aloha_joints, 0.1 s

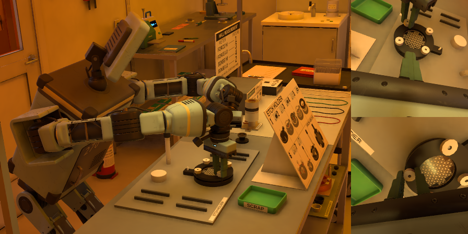R joints 135 4 -106 58 -70 85 166, 614 -25 59, 0 0 -100, -91 42 0, 23. L joints 116 51 -81 97 -55 53 -46, 569 130 108, 14 -81 -57, -99 -17 0, 0. Torso joints 355. Base. Camera 1175 -1488 832, -42 84 -34, 90 43 -5
[2.032, 0.895, -1.408, 1.688, -0.968, 0.922, -0.803, 0.00, 2.356, 0.068, -1.847, 1.008, -1.225, 1.492, 2.893, 0.21, 0.355, 0.000, 0.000, 0.000]

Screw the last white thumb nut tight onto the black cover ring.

[2.033, 0.894, -1.408, 1.687, -0.969, 0.923, -0.803, 0.00, 2.355, 0.066, -1.849, 1.006, -1.225, 1.492, 2.895, 0.16, 0.355, 0.000, 0.000, 0.000]
